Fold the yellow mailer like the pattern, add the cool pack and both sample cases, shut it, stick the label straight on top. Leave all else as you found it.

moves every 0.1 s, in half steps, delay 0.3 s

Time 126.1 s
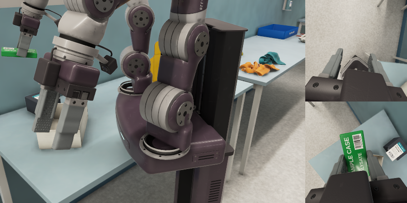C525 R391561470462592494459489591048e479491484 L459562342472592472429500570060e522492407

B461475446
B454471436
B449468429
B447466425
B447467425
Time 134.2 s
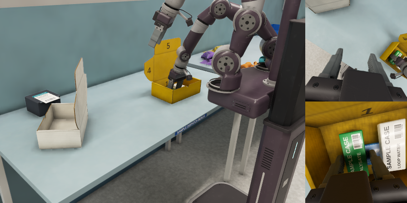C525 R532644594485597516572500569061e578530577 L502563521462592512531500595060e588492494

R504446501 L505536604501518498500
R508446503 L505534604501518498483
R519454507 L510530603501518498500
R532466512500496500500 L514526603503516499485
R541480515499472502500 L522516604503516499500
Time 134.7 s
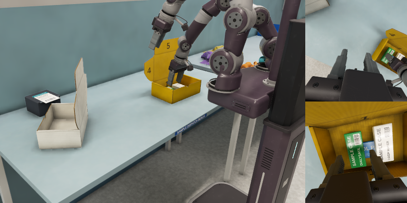C525 R532630594485597517572500569061e584521576 L502572547466593515544501590027e574491497

R546490514501446504496 L529506602501518498493
R546496514502436507500 L536498596501516498500
R542498513502438505496 L539492586503514499500
R542500513501438503500 L540488583503514499500
R545500512501436503500e546506521 L542486585501516498500e496504524
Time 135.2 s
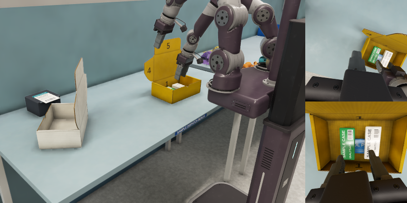C525 R541624598478597511552502585057e592513578 L507577574470593519557501582000e562492511

R547500512501434504496 L542486590501516498500e492512550
R551500512500430506500 L545486595499516497500e494516559
R551500512500428506495 L537490598501516498500
R550500514502428505500 L520498599
R553500513502426505496 L505504580503506499500
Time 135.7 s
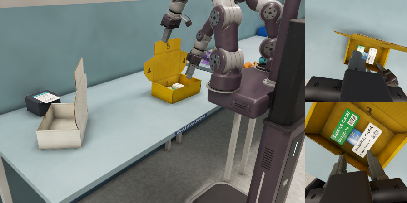C525 R553624601471596497497503600049e603512583 L517574597474594523567501574000e560495523

R553500513501426504500 L500504542
R543500509501442504500
R525500502501470503500 L501496496
L502496494500500500500
R501498498501498498500
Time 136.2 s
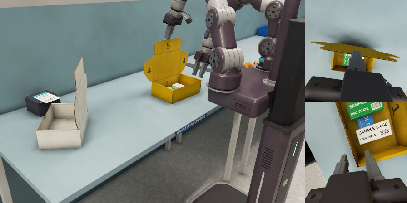C525 R566624605474594478437501577040e612515589 L520575616476594524572500570000e557502538

hold
hold
R495520490500500500495
R490542481500500500490 L501500498
R488554481 L497512503
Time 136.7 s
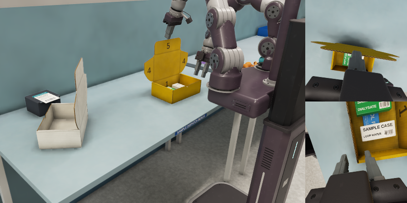C525 R568624606475594476430500572040e613515590 L521574615477594524572500569000e557502538

R487548483502500501470 L497522503
R493530489 L516518486
L536510464
L537512462
L530516470
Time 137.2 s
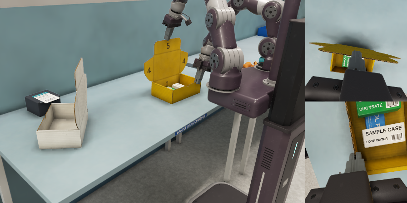C525 R565634602475594476430500572003e607522592 L521577615476594525572500569000e558502538

L523520477500500500500
L523526478
L523532478500500500500
L522538480500500500500
L520550480501500503500
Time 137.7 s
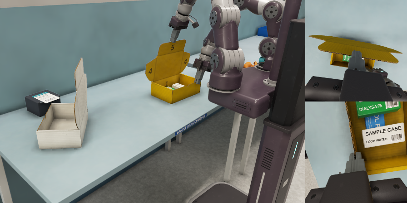C525 R565634602475594477430499572002e608522592 L529578607475593526572500570000e562498531

L519558481501500503500
L516558486501500503500
L510558491503500503500
L503558499503500503500
L499556504503500503500
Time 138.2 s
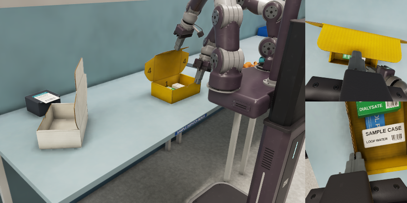C525 R565634602475594477430499572002e608522592 L534589602472592528572500570000e564497530

L492550510503502503500
L490540511504502501500
L493522508
hold
L500500500
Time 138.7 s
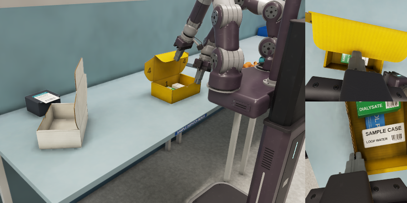C525 R565634602475594477431499572002e608522592 L533602603470590531572500569000e563501536

L500500500
L501496498
L507470492498500499500
R502508494498500499538 L512438485495500496500
L509418488494500494500
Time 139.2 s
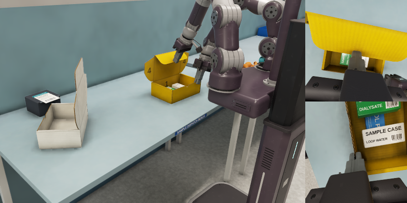C525 R565634602475594477431499572002e608522592 L533603603470590531572500569000e562502537

R501500498500500500500 L499414491493506495500
R507462509504500499500 L479438475492530499500
R516428521508500501500 L461468454492554505500
R516416531511500500500 L451484442491566507500
R510418544511500500500 L447490441490570509510
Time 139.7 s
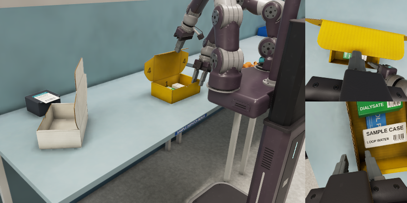C525 R565633603475594477431499572040e609520591 L532586600475592529578502563000e564496526

R500428559509502499500 L442498447490572509508
R491438571509502499500 L438508454490572509508
R487446578509500499500 L434518466490572509500
R484450579511500500500 L433528474490570509512
R484448579511502500500 L432534482490570511500
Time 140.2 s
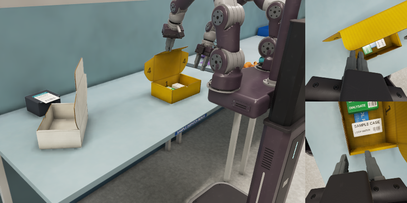C525 R567615614475596485431493572040e616511588 L519584587487593533599510511007e560494519

R485448577510502502500 L433538486490570511511
R487450578510500502500 L434540489490570509500
R487454572511500500500 L440538489492566510500
R493470544 L462524493495542507500
hold
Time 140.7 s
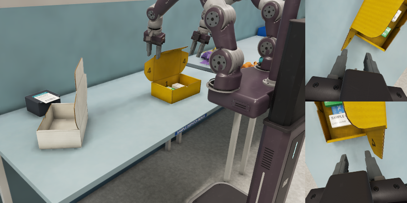C525 R562601635474596493432487572040e616510593 L501593582501596529585515449040e545499524

R503498499 L501498496499502502500
L503498497499500502500
hold
hold
hold
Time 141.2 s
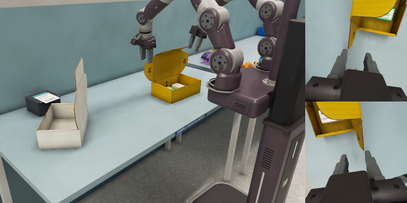C525 R561596643475597497432484571040e614510597 L494597580505597526568515429040e537505528

L504496499
R501498496 L504496499
hold
hold
hold
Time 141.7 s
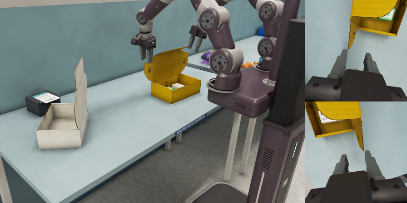C525 R560596643475597497432484571040e614510597 L494597581505597525568515429040e537505528

R492510504493500495491 L497510508493500495492
R484522509489500490500e465520538 L494522517489500490500e485518518
R481526512488502487500 L489528524486500486500e462540541
R488518509490502492500 L489522519488502487500
R497508501 L495510507
R504500495500500500500 L503500499500500500500
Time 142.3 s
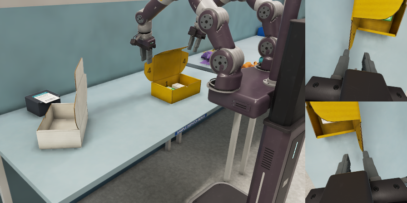C525 R558599644480598491431492572031e609514602 L494600583509597520569509428032e532510533

hold
hold
hold
L500500500
R500498500500500500491 L503498499500500500490
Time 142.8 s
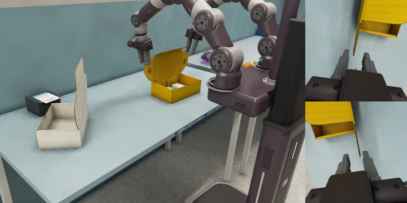C525 R557601644482598489431496573031e607514604 L493602585513598516569503427032e530512535

R497502501498500499500 L503504499
R496514501497500497500 L503514503499500497500
R496520499497500497500 L501520509497500497500
R497514497 L501522509497500497500
Re491496507 L504518501
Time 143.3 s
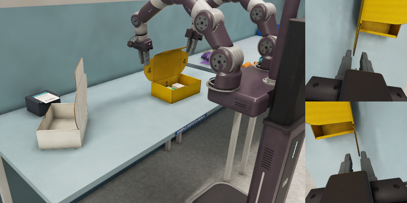C525 R556602645483598488431497573022e606514606 L493603585513598516569502427022e530513536

R503498497500500500500 L505508498
L503500497500498500500
Re493492508 Le497506501
hold
hold
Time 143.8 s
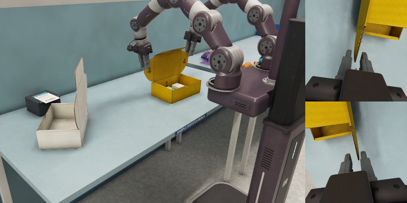C525 R556604645484598487431499573022e605515606 L493608587516598514569499427022e528516538

hold
R501500498498500499478 L503496499500500500478
R498504499
R498504499
hold
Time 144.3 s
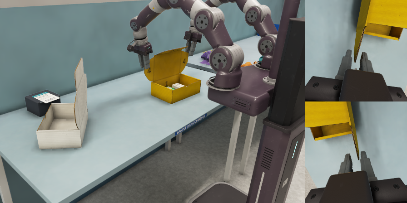C525 R556604645484598486431499573022e604514607 L493608587516598514569499428022e528516538

hold
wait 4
L502500494
hold
hold
R503504497
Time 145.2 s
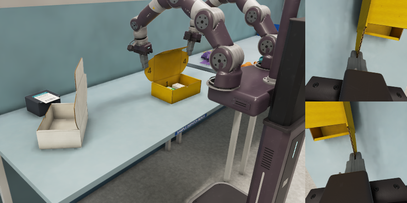C525 R555605645484598486431500573002e604515608 L493608587515598514569500428002e528516538

hold
hold
R503506497
R503508497499500497500
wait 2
R515510482506514506500 L516500485509484505500
R527510467513530511500 L530500470517468512500
